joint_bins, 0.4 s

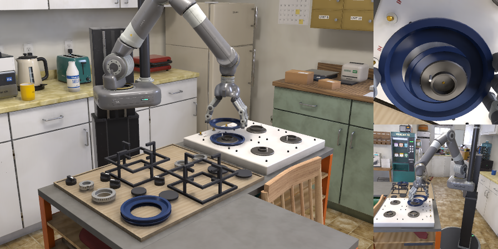R joints -58 29 -4 111 -10 48 -10, 350 416 119, 0 0 -100, 64 77 0, 147, tips 0 -86 177, 30 79 179, 0 85 178, -30 80 178. Torso joints 810. Base. Camera 1930 -376 645, -89 34 -30, 36 93 0

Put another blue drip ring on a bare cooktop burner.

99 156 120 77 128 157 166 222 128 128 128 128 128 128 128 128 128 128 128 128 128 128 128 128
